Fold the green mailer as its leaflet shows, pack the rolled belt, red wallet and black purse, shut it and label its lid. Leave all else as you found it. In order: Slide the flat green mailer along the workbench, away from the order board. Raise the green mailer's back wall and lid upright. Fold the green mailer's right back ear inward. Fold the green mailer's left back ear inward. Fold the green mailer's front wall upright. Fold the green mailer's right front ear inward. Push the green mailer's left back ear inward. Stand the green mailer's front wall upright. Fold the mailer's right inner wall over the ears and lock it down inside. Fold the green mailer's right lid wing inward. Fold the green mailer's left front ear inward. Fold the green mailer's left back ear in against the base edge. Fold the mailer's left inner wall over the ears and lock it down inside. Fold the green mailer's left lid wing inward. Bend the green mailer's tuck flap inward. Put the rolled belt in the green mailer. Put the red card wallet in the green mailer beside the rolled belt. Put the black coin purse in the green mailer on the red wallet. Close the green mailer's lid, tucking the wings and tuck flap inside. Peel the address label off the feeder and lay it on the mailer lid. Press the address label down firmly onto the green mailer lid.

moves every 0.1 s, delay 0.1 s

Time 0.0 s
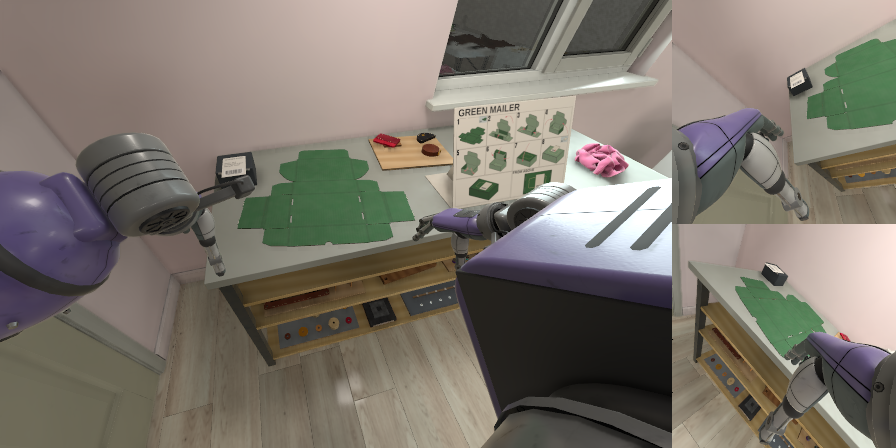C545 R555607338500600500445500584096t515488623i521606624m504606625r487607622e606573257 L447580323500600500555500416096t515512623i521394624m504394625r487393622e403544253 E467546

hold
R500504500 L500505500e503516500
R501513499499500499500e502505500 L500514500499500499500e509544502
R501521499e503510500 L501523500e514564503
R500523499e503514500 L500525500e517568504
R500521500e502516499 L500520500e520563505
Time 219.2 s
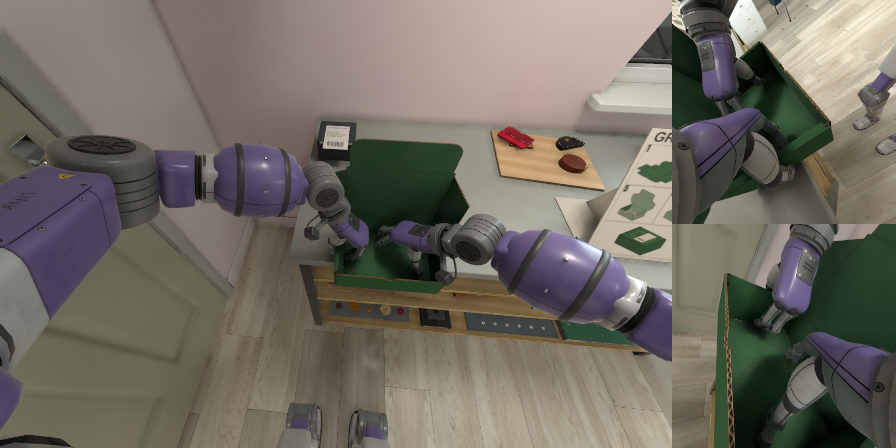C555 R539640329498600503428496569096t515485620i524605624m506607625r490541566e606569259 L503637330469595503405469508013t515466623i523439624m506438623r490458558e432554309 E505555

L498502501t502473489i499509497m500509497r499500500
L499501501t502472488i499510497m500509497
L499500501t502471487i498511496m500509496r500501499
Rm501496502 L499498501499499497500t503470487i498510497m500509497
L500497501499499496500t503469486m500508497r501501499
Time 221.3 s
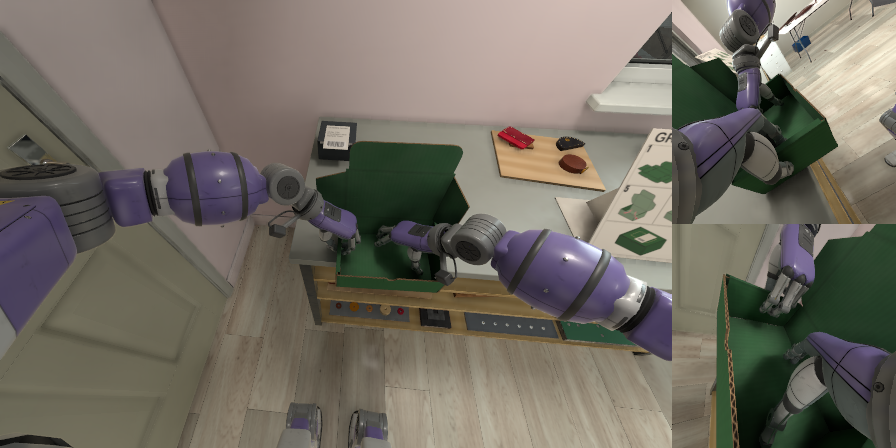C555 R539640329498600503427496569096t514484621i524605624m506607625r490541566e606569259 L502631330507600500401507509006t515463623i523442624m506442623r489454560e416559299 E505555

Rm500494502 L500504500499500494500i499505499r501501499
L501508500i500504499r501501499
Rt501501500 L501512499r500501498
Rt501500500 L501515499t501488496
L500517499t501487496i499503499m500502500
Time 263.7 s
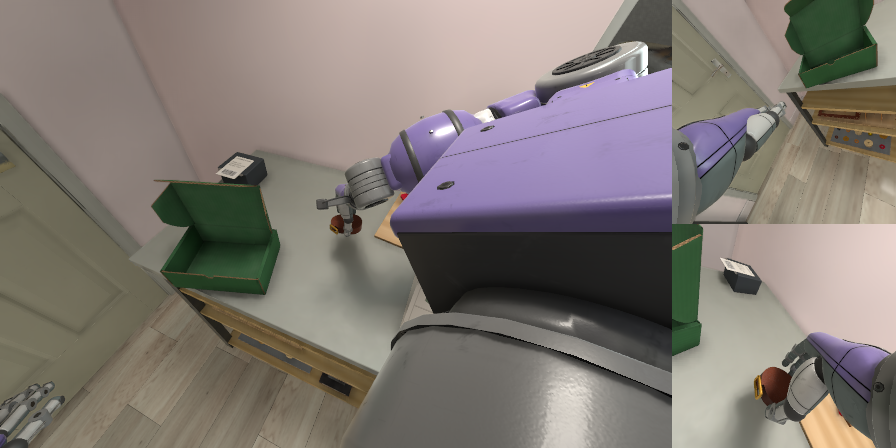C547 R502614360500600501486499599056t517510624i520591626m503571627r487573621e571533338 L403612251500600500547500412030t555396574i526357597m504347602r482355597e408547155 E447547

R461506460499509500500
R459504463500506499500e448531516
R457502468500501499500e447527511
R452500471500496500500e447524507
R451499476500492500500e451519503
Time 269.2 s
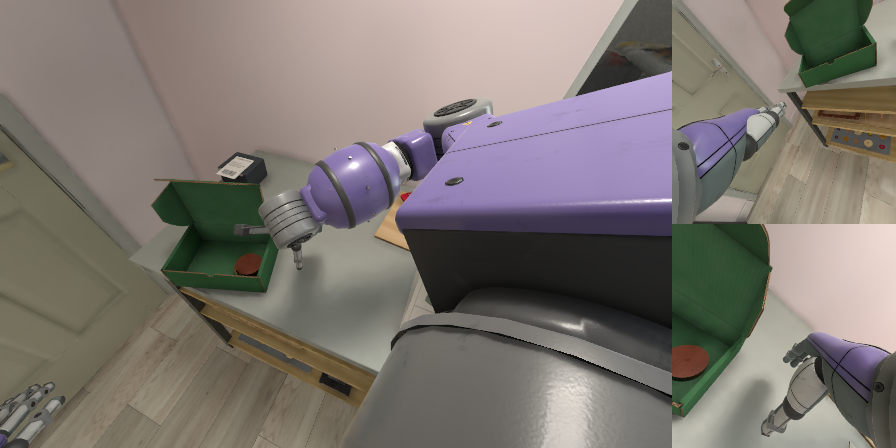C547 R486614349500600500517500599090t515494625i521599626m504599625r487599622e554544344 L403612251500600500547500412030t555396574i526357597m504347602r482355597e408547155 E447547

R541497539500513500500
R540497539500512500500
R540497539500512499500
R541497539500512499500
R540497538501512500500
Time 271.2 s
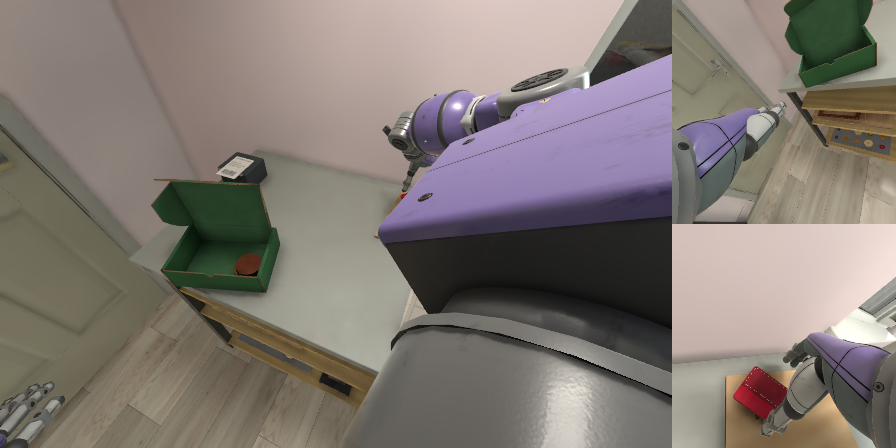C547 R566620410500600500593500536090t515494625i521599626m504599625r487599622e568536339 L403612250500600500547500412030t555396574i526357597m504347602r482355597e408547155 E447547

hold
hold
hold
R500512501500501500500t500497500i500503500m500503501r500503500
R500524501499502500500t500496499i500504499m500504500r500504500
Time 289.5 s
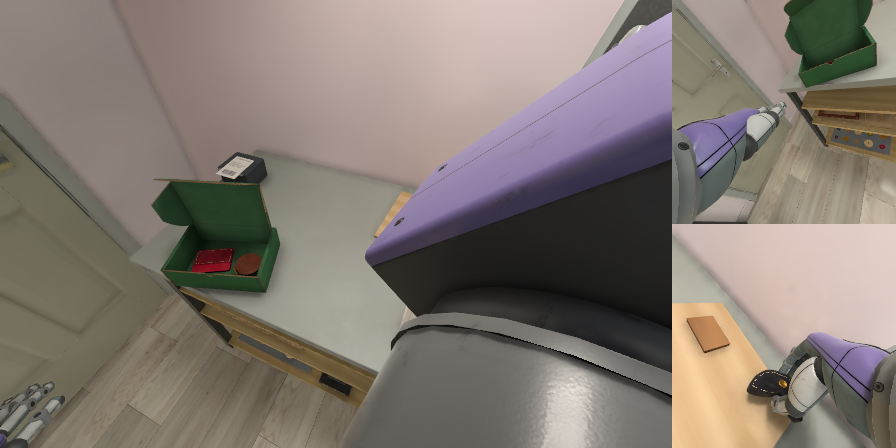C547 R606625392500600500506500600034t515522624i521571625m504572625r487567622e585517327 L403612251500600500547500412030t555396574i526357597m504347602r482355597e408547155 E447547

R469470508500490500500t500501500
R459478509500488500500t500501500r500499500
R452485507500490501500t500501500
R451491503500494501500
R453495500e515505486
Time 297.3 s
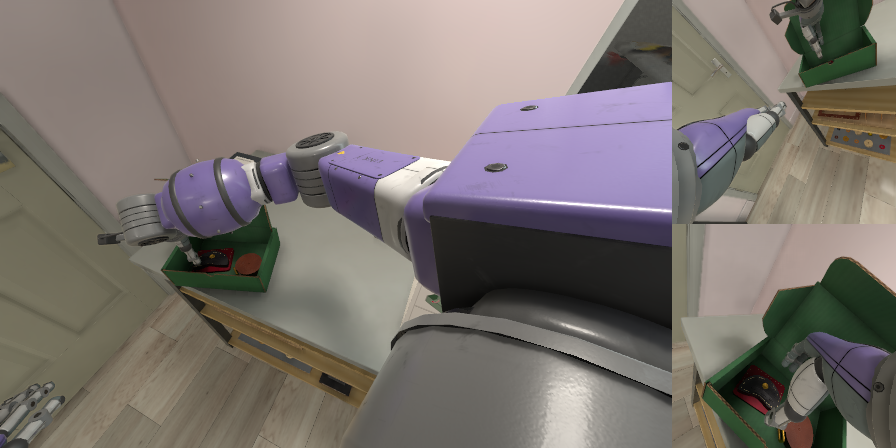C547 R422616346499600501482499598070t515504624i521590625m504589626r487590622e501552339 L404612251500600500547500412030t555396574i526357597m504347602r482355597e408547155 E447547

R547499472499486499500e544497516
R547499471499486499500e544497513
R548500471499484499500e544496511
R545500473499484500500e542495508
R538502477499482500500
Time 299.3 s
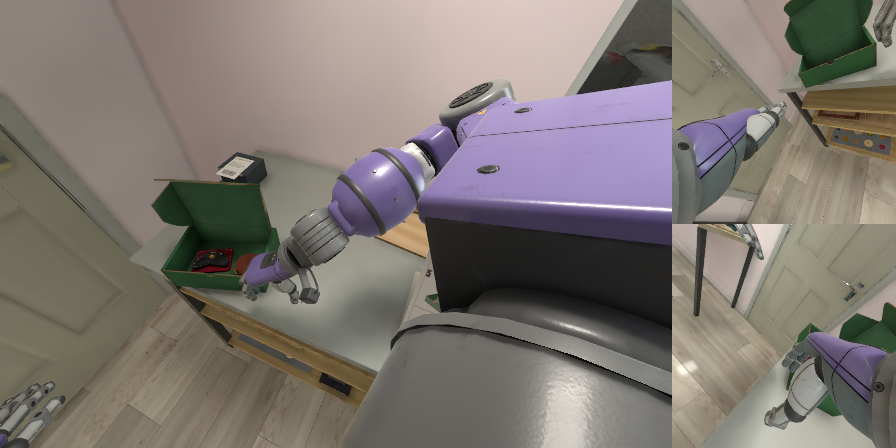C547 R469621315500600500400500506070t515504624i521590625m504589626r487590622e555540344 L403612251500600500547500412030t555396574i526357597m504347602r482355597e408547156 E447547

R508503495500485500500
R505502496500490500500
R503501498500495500500
R501501499500498500500
hold
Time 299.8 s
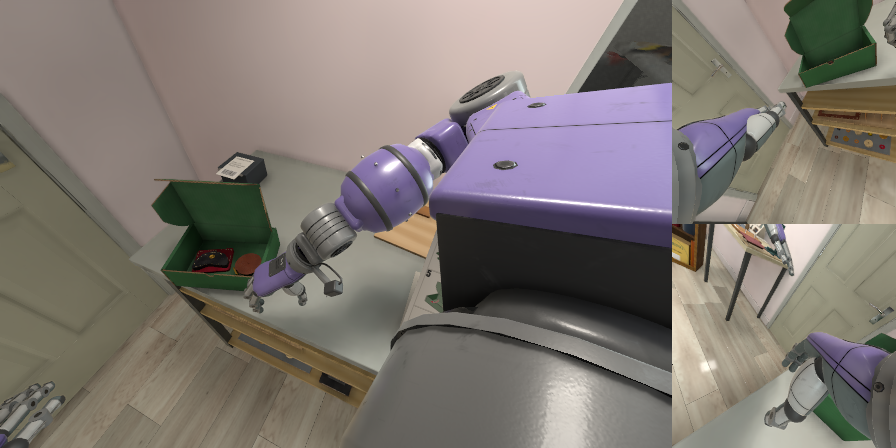C547 R472622313500600500401500486070t515504624i521590625m504589626r487590622e557539344 L403612251500600500547500412030t555396574i526357597m504347602r482355597e408547156 E447547

hold
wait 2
Lt503502501i500502502
Lt519519512i498509510m500506506r500502502
Lt522547530i497518517m500521516r502511511
Lt500576544i495532523m500532520r503521517
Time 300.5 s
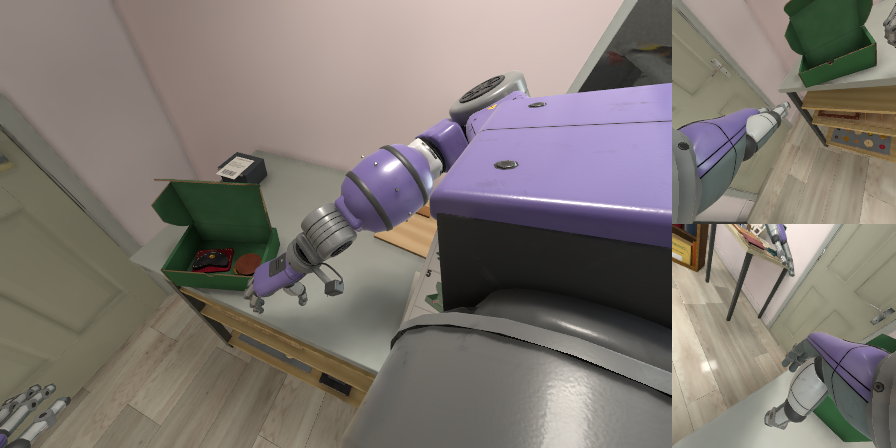C547 R472622313500600500401500486070t515504624i521590625m504589626r487590622e556539344 L403612251500600500547500412039t572413585i525365606m504354609r483358601e408547156 E447547

Lt457591540i496525516m500537515r504526518
Lt441572522i498520510m500527508r503526514
Lt458540506m500515503r502518508
Lt481520497
Lt493509498
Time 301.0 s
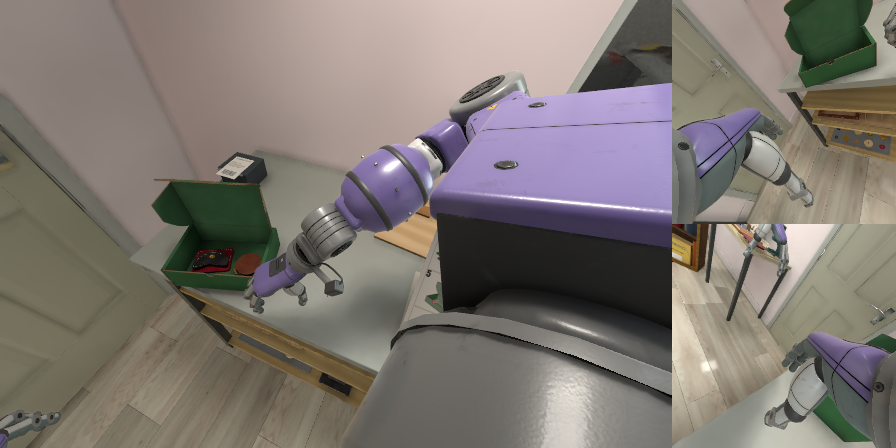C547 R472622313500600500401500486070t515504624i521590625m504589626r487590622e556539344 L403612251500600500547500412096t522507625i521394624m504393625r487392621e408547156 E447547

Lt494505498
Lr500501500
L502501500500501500500t497500500
L505503499500502499500
L508506498500504498500e503506497
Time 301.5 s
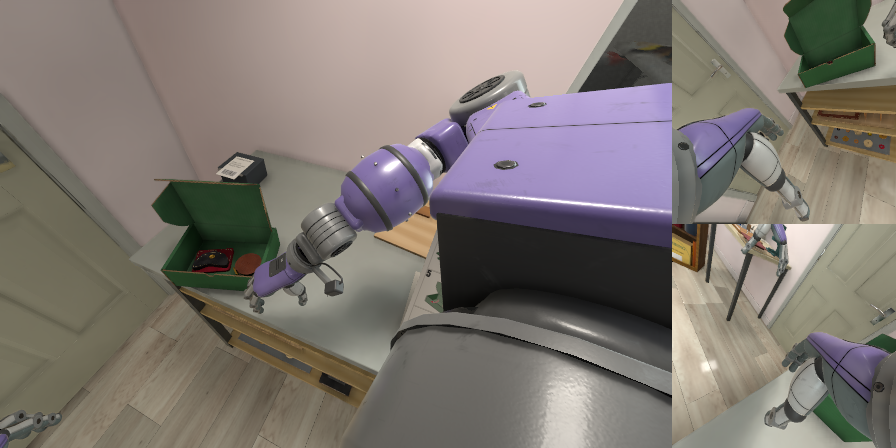C547 R472622313500600500401500486070t515504624i521590625m504589626r487590622e556539344 L404613251500600500546500411096t515512623i521394624m504393625r487393622e408547155 E447547

L511508497500505497500e505509495
L514509497501506497500e506509494
L516508496501507497500e507508493
L518511495501508497500e509509492
L520511494502509496500e511510491
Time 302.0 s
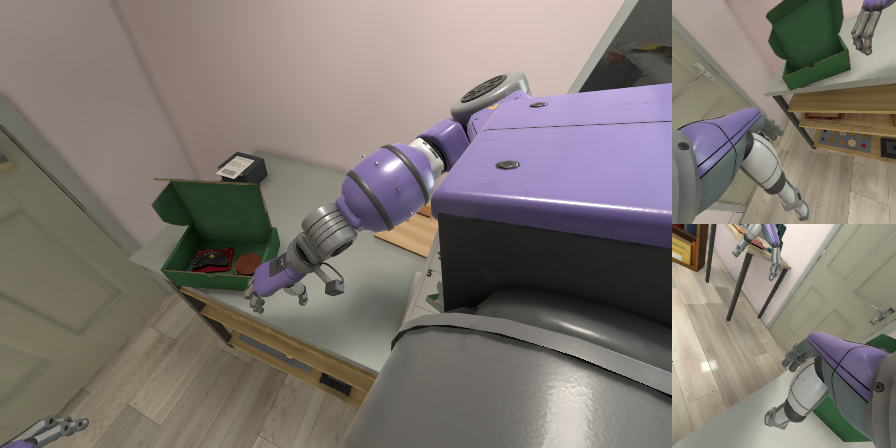C547 R472621313500600500401500486070t515504624i521590625m504589626r487590622e557539344 L412617248506600501535499406096t515512623i521394624m504393625r487393622e412551152 E447547

L520511493503509496500e511509490
L521512492503509497500e512509489
L521510491503509497500e514509488
L522510490504509497500e515508487
L521510489504509498500e515506486
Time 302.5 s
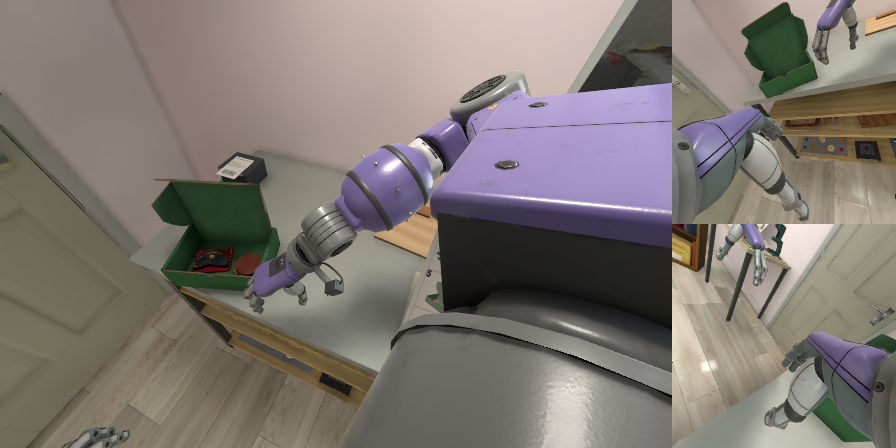C547 R472622313500600500401500486070t515504624i521590625m504589626r487590622e557539344 L424623244512599505519503402096t515512623i521394624m504393625r487393622e419556146 E447547

L520508488505509499500e516504485
L518507487505508500500e517503485
L516508486505507500500e517502485
L515506486505506501500e516499485
L513505486504506501500e515497486
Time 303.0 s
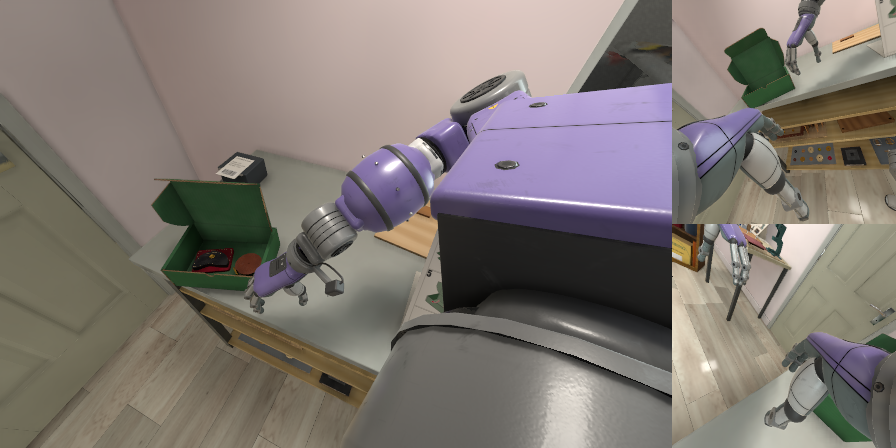C547 R472621313500600500401500486070t515504624i521590625m504589626r487590622e557539344 L433627238513598512505512401096t515512623i521394624m504393625r487393622e428557138 E447547

L512505486504506502500e514496487
L510504486504505503500e514495487
L509504486504504503500e513494488
L507502487503503504500e511493489
L506502488503503504500e509493491
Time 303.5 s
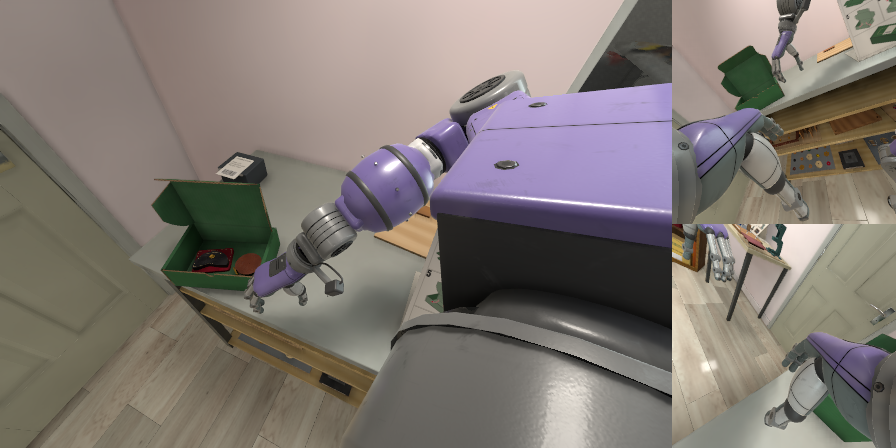C547 R472622313500600500401500486070t515504624i521590625m504589626r487590622e556539344 L438629231509598519495519402096t515512623i521394624m504393625r487393622e434554132 E447547

L505502489502503504500e508493492
L504501490502502504500e507493494
L503501491502502503500e506494495
L502501492501502502500e505495495
L502501494501501502500
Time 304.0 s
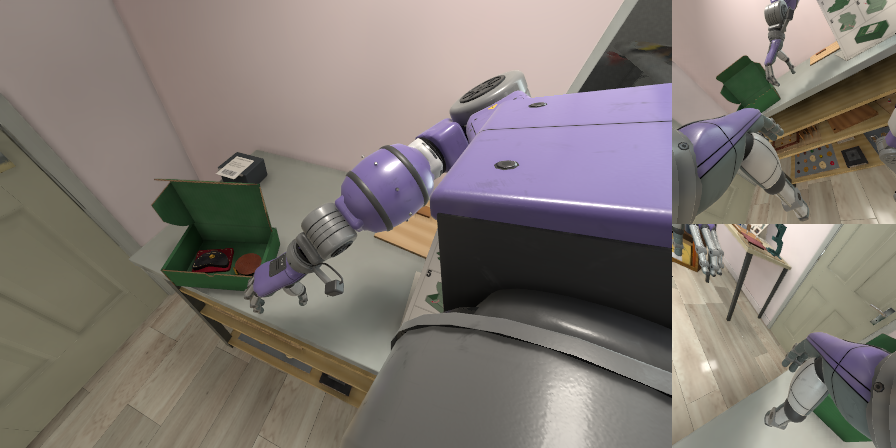C547 R472622313500600500401500486070t515504624i521590625m504589626r487590622e557539344 L440629225504597522489522403096t515512623i521394624m504393625r487393622e438551128 E447547

L502501496
L501500498500501501500
hold
hold
hold
B501501498
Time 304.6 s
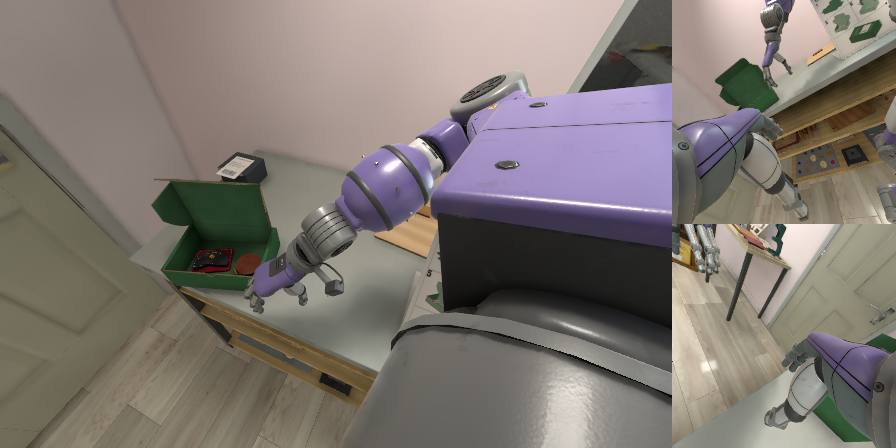C547 R472622313500600500401500486070t515504624i521590625m504589626r487590622e557539344 L440629224503597522488523403096t515512623i521394624m504393625r487393622e438549128 E447547

B502504494
B504507488
B506510482
B508513477
B509516473
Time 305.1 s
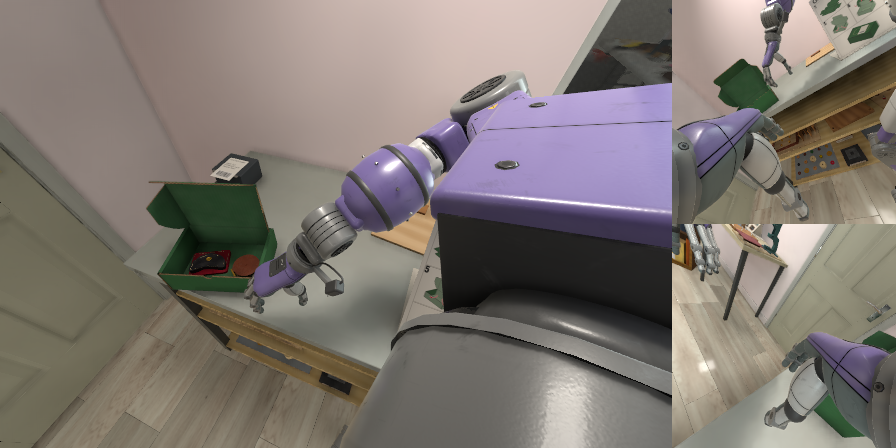C547 R472622313500600500401500486070t515504624i521590625m504589626r487590622e556539344 L440629224503597522488522403096t515512623i521394624m504393625r487393622e438549128 E447547

B510519468
B512521463
B515524458
B516526454
B517528451
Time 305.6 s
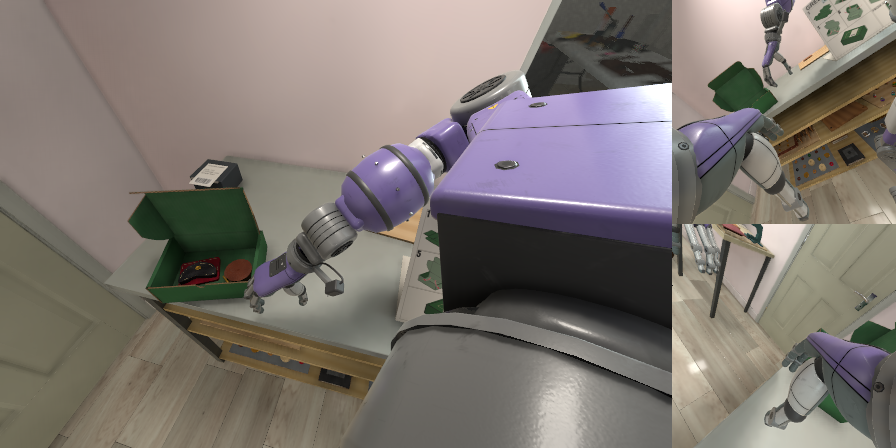C547 R472622313500600500401500486070t515504624i521590625m504589626r487590622e557539344 L440629224503597522488522403096t515512623i521394624m504393625r487393622e438549127 E447547

B518530448
B520532445
L499500500 B521534441
B522535438
B523536436
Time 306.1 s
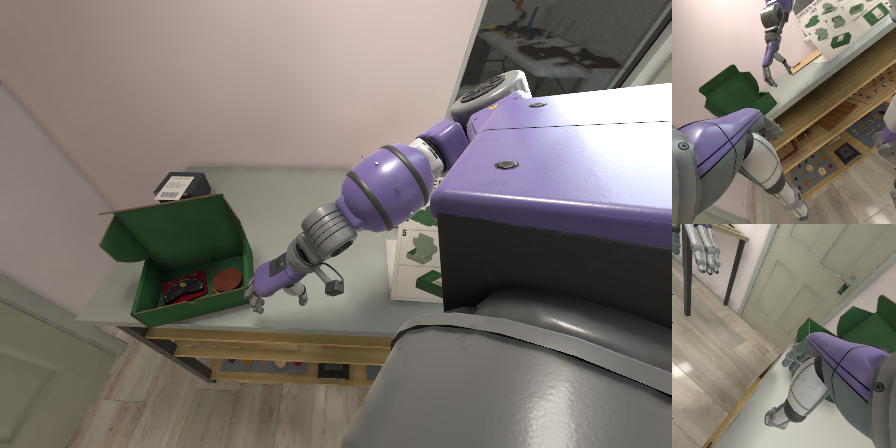C547 R472622313500600500401500486070t515504624i521590625m504589626r487590622e557539344 L440629224503597522488522403096t515512623i521394624m504393625r487393622e438549128 E447547

B523537434
B524538432
B524539431
B525539431
B525539431
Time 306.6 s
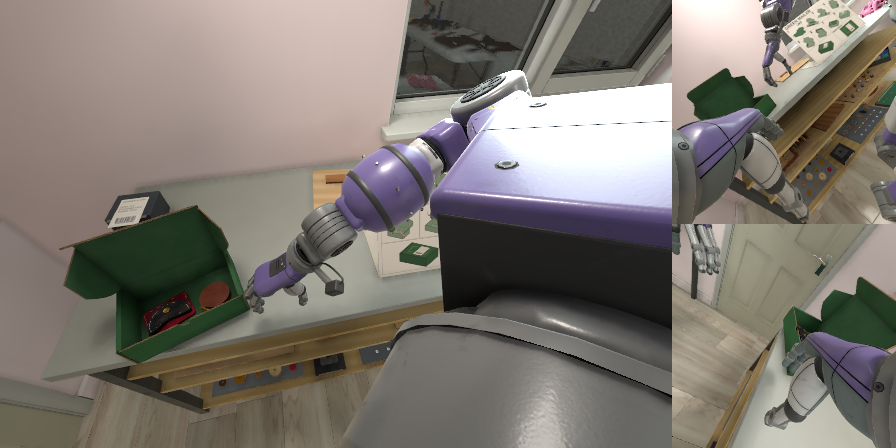C547 R472621313500600500401500486070t515504624i521590625m504589626r487590622e557539344 L440629225503597522488522403096t515512623i521394624m504393625r487393622e438549128 E447547

B525539431
B524538432
B523537435
B523537436
B523536436
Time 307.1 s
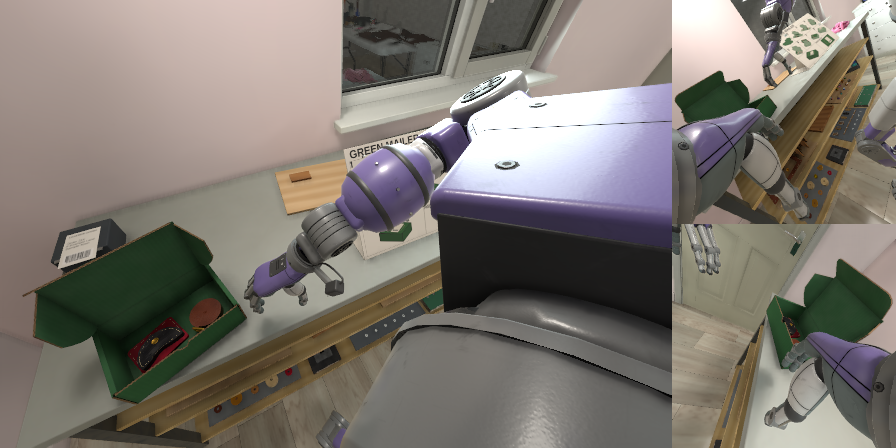C547 R472622313499600500401499486070t515504624i521590625m504589626r487590622e556539344 L440629224503597522488522403096t515512623i521394624m504393625r487393622e437549128 E447547

B521534439
B520533441
B519532444
B518529449
B517528452
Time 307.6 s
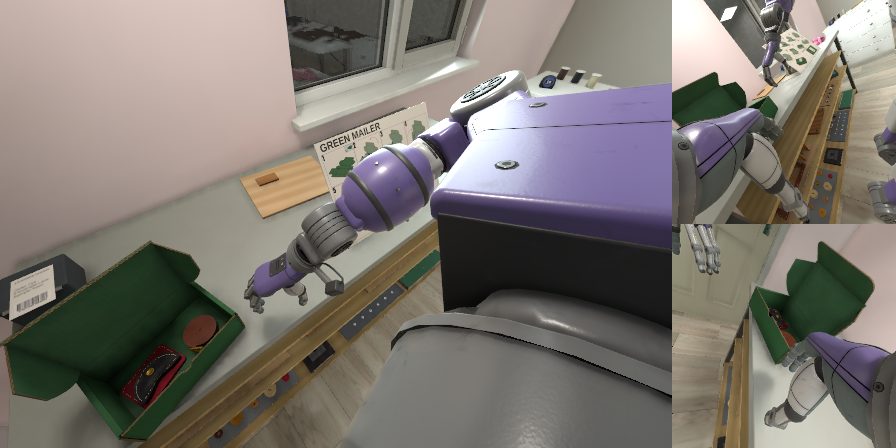C547 R472621313500600500401500486070t515504624i521590625m504589626r487590622e557539344 L440629225503597522488522403096t515512623i521394624m504393625r487393622e438549128 E447547

B515525456
B514524459
B512521464
B511518468
B509515474
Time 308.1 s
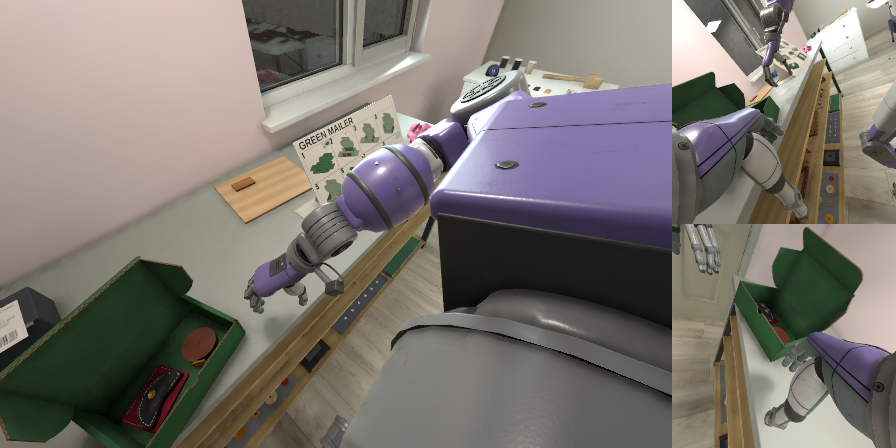C547 R472622313500600500401500486070t515504624i521590625m504589626r487590622e557539344 L440629225503597522488523403096t515512623i521394624m504393625r487393622e438549128 E447547

B507512479
B505509484
L501500500 B504506489
B502503494
hold
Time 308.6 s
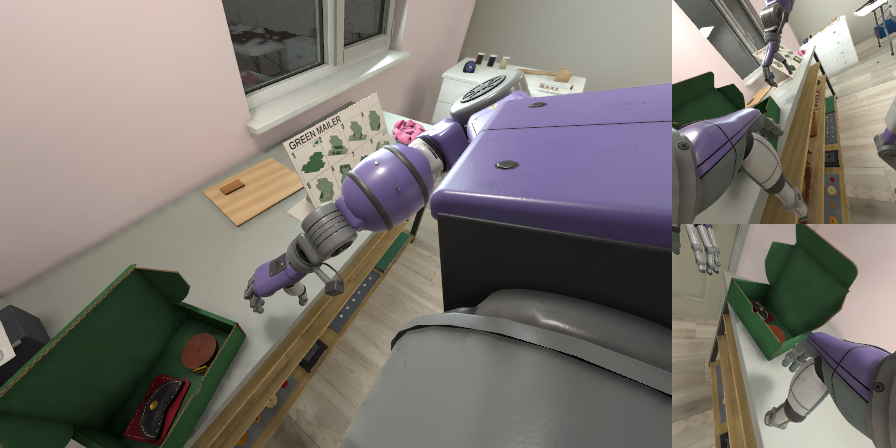C547 R472622313500600500401500486070t515504624i521590625m504589626r487590622e557539344 L440629224503597522488523403096t515512623i521394624m504393625r487393622e438549128 E447547

hold
hold
hold
hold
E509501
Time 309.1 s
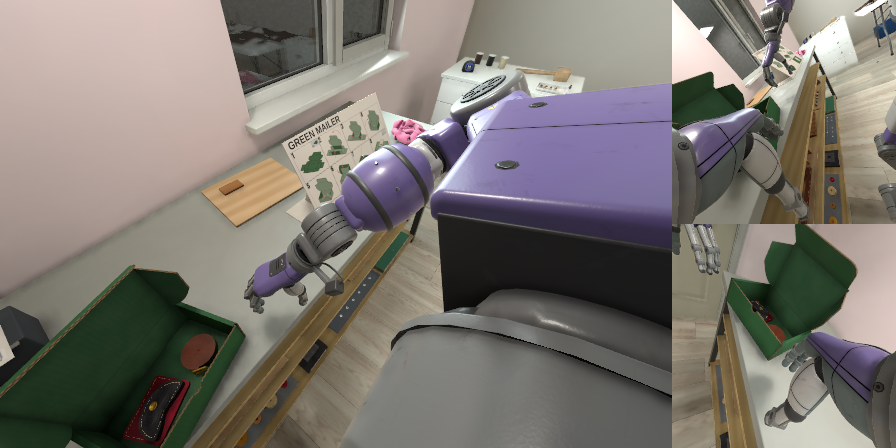C547 R472622313500600500401500486070t515504624i521590625m504589626r487590622e557539344 L440629224503597522488523403096t515512623i521394624m504393625r487393622e438549128 E447547

E530502
E561505
E594508
E623510
E642512
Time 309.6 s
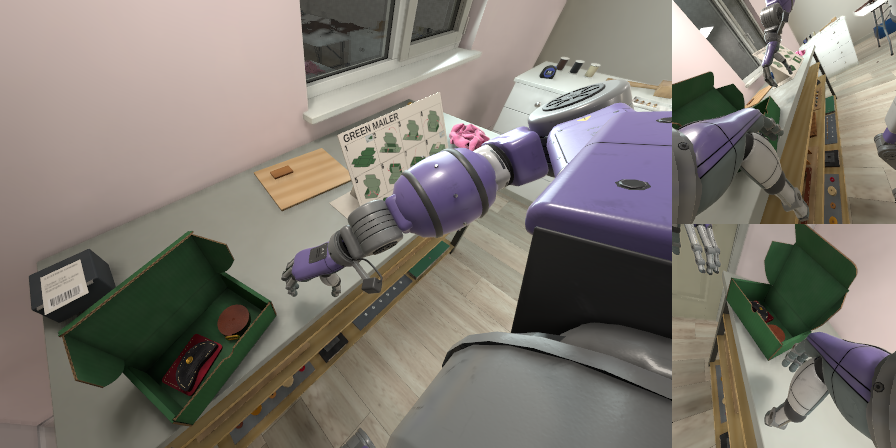C548 R500621318500600500402500520070t515504624i521590625m504589626r487590622e590538320 L441629245510597520457523413096t515512623i521394624m504393625r487393622e406549155 E466549

E652513
E648513
E634511
E609509
E575506
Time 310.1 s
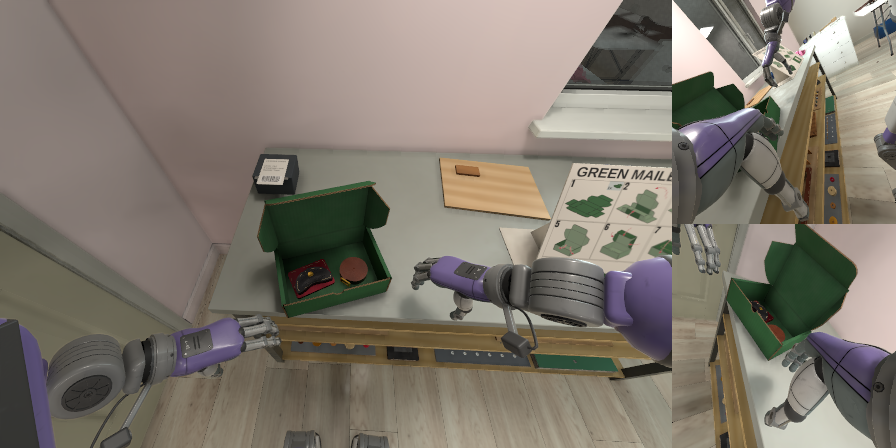C552 R558620297500600500442500581070t515504624i521590625m504589626r487590622e624537236 L464628284521597508409523466096t515512623i521394624m504393625r487393622e377548242 E509552

hold
hold
hold
hold
hold
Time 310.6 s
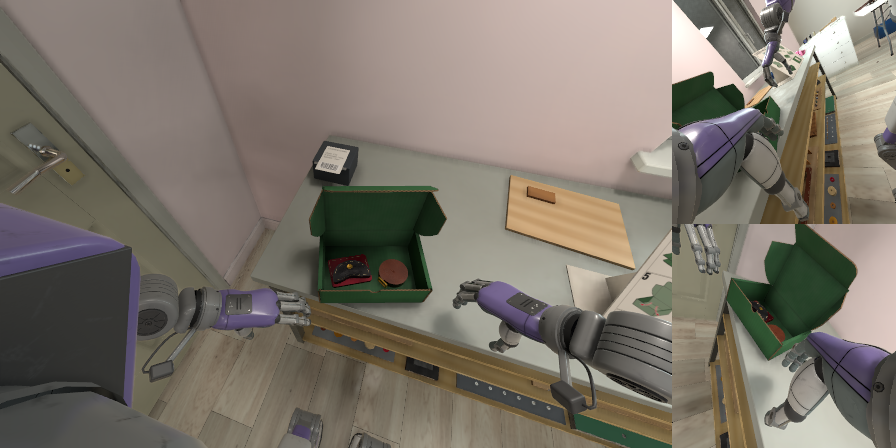C553 R566620288500600500454500589070t515504624i521590625m504589626r487590622e623537219 L472628289522597505405523479096t515512623i521394624m504393625r487393622e379548260 E518553

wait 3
Re499506495
Re498510492
Re498510492
Re498509493
Re498509493
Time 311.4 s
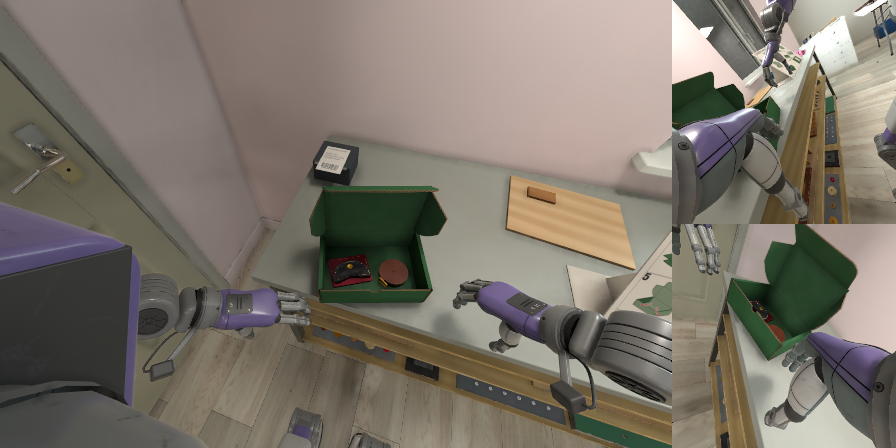C553 R566620288500600500454500589070t515504624i521590625m504589626r487590622e622541216 L472628289522597505405522479096t515512623i521394624m504393625r487393622e379548260 E518553

Re498509492
Re497510492
Re497510493
Re497510493
Re496511493
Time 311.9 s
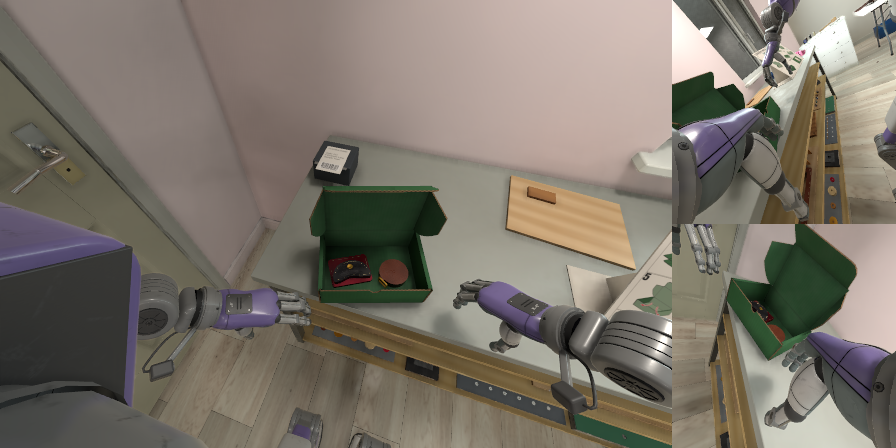C553 R566620288500600500454500589070t515504624i521590625m504589626r487590622e621546212 L472628289522597505405522479096t515512623i521394624m504393625r487393622e379548260 E518553

Re495512492
Re495512492
Re495513492
Re493515491
Re494513492
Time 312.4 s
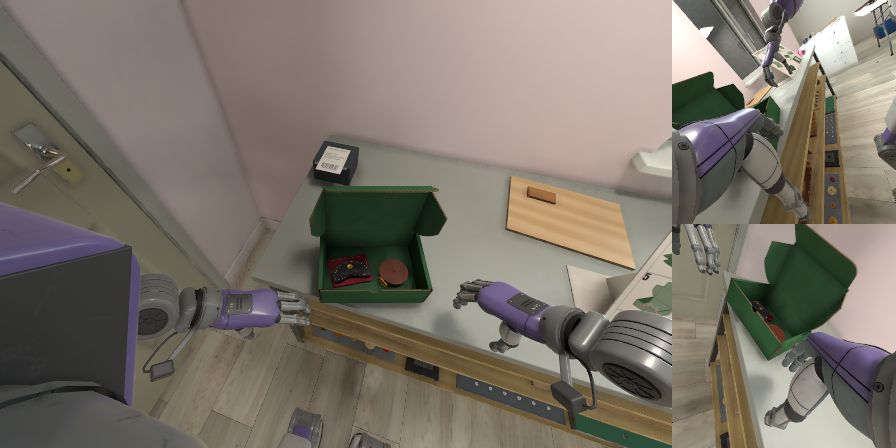C553 R566620288500600500454500589070t515504624i521590625m504589626r487590622e618553207 L472628289522597505405522479096t515512623i521394624m504393625r487393622e379548259 E518553

hold
hold
hold
hold
R499502499501496501500t500497500i500503500m500503500r500503500 L503501500t500497501i500504502m500503500r500503500
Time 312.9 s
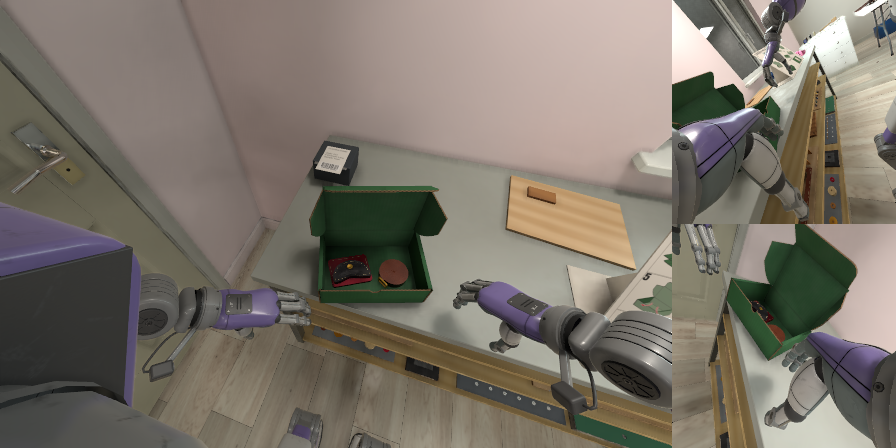C553 R566620288500600500454500589070t515504624i521590625m504589626r487590622e617555206 L472628289522597505405523479096t515512623i521394624m504393625r487393622e379548259 E518553

R498504499502492502500t500492500i500508500m500509500r500509500 L506502500t500495501i500507502m500502500r500504500
R498505498502488502500t500488500i500509501m500512500r500511500 L508502499501499500500t500482504i499514504m500506501
R497506498502486502500i500507500r500509500 L509502499t500497501i500502500m500501500
R497507498503485503500i500504500 L511503499t500502500i500497499m500502500
R496507498503485503500 L513504500501499500500
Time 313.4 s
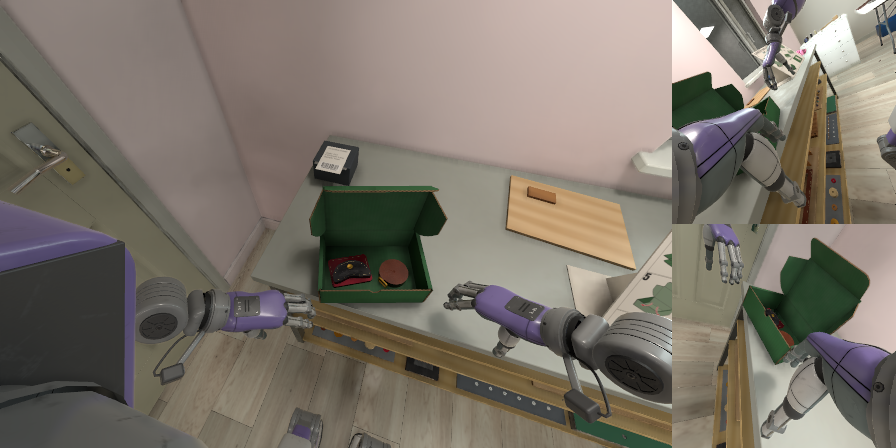C553 R564623288496600504436494577093t515492624i521598626m504601626r487601622e618553207 L476629289522597506405523479090t515504625i521402626m504397625r487397622e382556254 E518553

R497507498503485503500i500503499 L515504499
R497507498503484503500 L516504499
R497507498503484503500 L516504499501499500500
R497507498503485503500 L515504499
R497507498503485503500 L515504499501499501500
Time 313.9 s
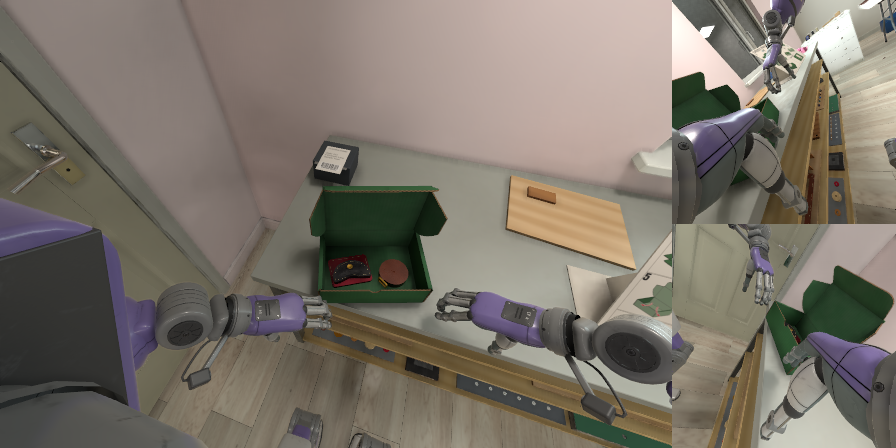C553 R562626287488599507418486555094t515491624i521599626m504601626r487602622e617555210 L484631288522597508405523477094t515508624i521399625m504398625r487397622e388569247 E518553

R496507498503484503500 L513504500501499501500
R497506498503484503500 L511504503
R496507499504485503500 L508504506
R491509501503486502500 L504503508
R485510503502488502500 L501502508
